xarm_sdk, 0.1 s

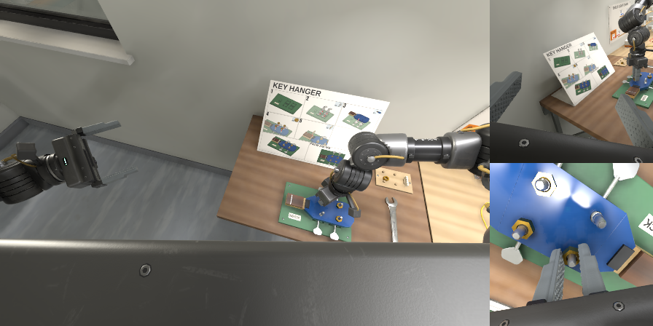R 353 -286 61, 0 0 -100, -48 88 0, 18. L 380 296 356, 47 -88 -7, -83 -41 -39, 110. Base. Camera 117 1 744, 50 0 -87, 1 -100 0
right.set_servo_cartesian([353.3, -286.4, 61.3, 180.0, -0.1, -151.1])
right.set_gripper_position(140)
left.set_servo_cartesian([379.5, 296.1, 355.6, -100.1, -66.7, -142.8])
left.set_gripper_position(850)
base.move(0.0, 0.0, 0.0)

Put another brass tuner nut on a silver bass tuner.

right.set_servo_cartesian([353.4, -286.3, 60.2, 180.0, -0.1, -168.6])
right.set_gripper_position(256)
left.set_servo_cartesian([379.5, 295.4, 355.8, -100.1, -66.6, -142.7])
base.move(-0.1, 0.0, 0.0)
